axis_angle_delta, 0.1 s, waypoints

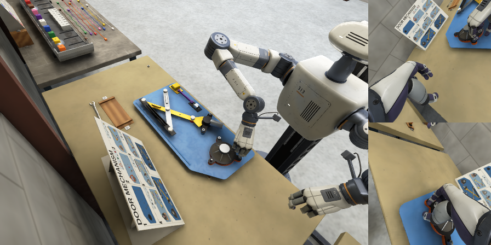R 416 11 58, 0 0 -100, 66 75 0, 11, tips 15 26 125, 16 61 124, 6 43 74, -10 40 66, -22 39 59. L 420 298 163, 0 0 -100, -91 42 0, 47, tips 15 -16 124, 24 -78 125, 6 -78 125, -10 -41 66, -21 -39 60. Base. Camera 901 301 826, -32 -55 -77, -89 44 6

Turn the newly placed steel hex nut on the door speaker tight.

right position: 0.2 1.1 -0.1; rotation: -0.33 -0.40 0.86 0.1; gripper: 2.0; thumb: 0.0 -0.1 -0.1; index: -0.2 1.9 0.3; middle: 0.0 0.0 0.0; ring: 0.0 0.0 0.0; little: 0.1 0.0 -0.1
left position: 0.1 0.1 -0.1; rotation: -0.84 0.55 -0.03 0.1; gripper: 4.7; thumb: 0.0 0.0 0.0; index: 0.0 0.0 0.0; middle: 0.0 -0.1 0.0; ring: 0.0 0.0 0.0; little: 0.0 0.0 0.0
base: 0.0 0.0 0.0
